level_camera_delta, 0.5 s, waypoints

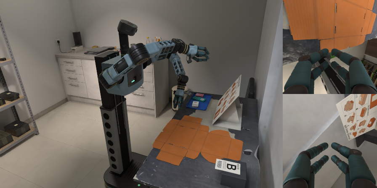R 389 342 1283, 92 39 8, -34 66 67, 6, tips 19 -11 131, 19 11 131, -19 11 131, -19 -11 131. L 224 749 1383, -25 86 -45, -41 -52 -75, 5, tips 19 11 131, 19 -11 131, -19 -11 131, -19 11 131. Base. Camera 856, -3 41 91, 100 7 0

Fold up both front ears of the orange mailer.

R456606465454413460501t500500500i500500500m500500500r500500500 L500500499500500500499t500500500i500500500m500500500r500500500 B500500500
